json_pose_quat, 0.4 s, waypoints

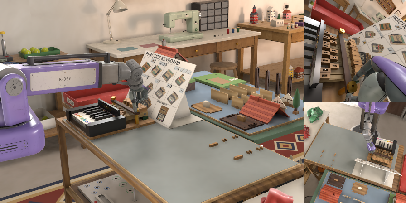R 618 255 97, 0 -1 -100, 55 84 -1, 15, tips 14 24 122, 15 71 123, 6 36 87, -8 31 78, -18 32 70. Base. Camera -86 -1384 714, 41 86 -31, 90 -44 -4
{"arm": {"position": [0.618, 0.255, 0.097], "rotation": [0.002, 0.286, 0.958, -0.005], "gripper": 0.015, "thumb": [0.014, 0.024, 0.122], "index": [0.015, 0.071, 0.123], "middle": [0.006, 0.036, 0.087], "ring": [-0.008, 0.031, 0.078], "little": [-0.018, 0.032, 0.070]}, "base": [0.000, 0.000, 0.000]}

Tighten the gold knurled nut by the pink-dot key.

{"arm": {"position": [0.619, 0.255, 0.094], "rotation": [-0.002, -0.040, 0.999, 0.000], "gripper": 0.011, "thumb": [0.015, 0.028, 0.122], "ring": [-0.008, 0.031, 0.077]}}
